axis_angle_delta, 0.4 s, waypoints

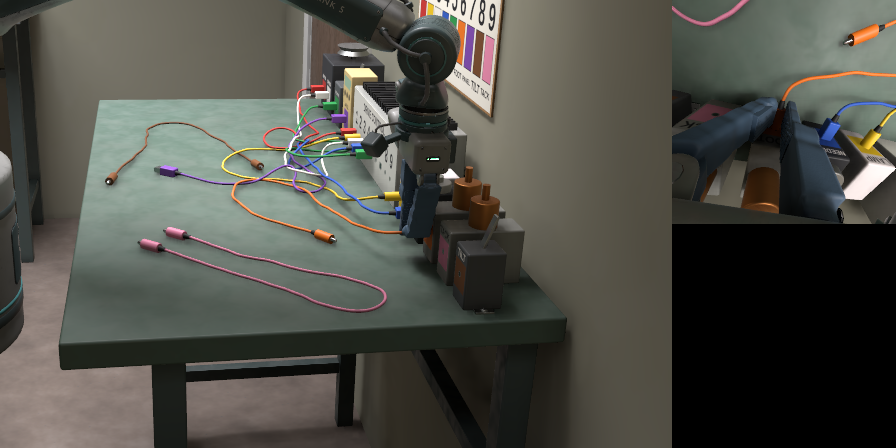R 641 -398 43, 2 7 -100, 25 96 7, 10. Base. Camera 4 -1450 520, 41 84 -36, 90 -43 4

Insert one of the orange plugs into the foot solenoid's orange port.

position: 0.0 0.2 0.0; rotation: 0.73 0.68 0.07 0.1; gripper: 2.2
base: 0.0 0.0 0.0
